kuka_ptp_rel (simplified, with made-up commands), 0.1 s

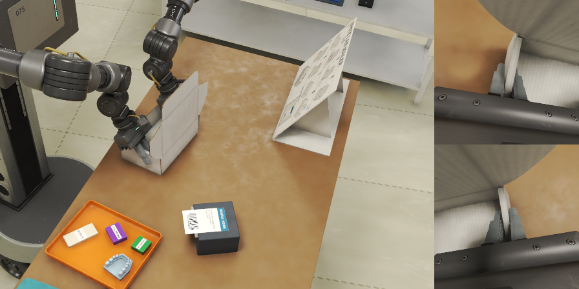R joints 101 5 -125 111 -64 -33 16, 550 -89 872, 55 -1 -84, -2 -100 0, 13. L joints 93 18 -117 110 -62 -37 -3, 560 129 849, 52 -3 -85, -5 -100 1, 9. Torso joints 715. Base. Camera 1129 -1028 2067, -25 65 -71, 90 43 7

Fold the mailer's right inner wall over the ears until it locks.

R: PTP_REL {A1 0.00, A2 -0.08, A3 -0.03, A4 -0.01, A5 -0.12, A6 0.06, A7 0.27}
R: GRIP(6.5)
L: GRIP(0.0)
